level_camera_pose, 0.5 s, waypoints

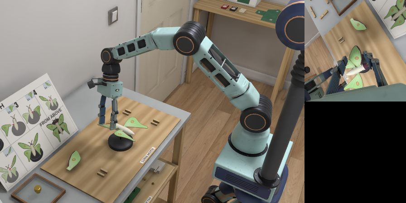R -140 967 1123, -6 94 -33, -68 21 70, 63. Base. Camera 1920, 3 60 80, 100 -5 0
R465742531494594467432521570063 B500500500

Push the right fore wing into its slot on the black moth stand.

R453736524493594466421515559063
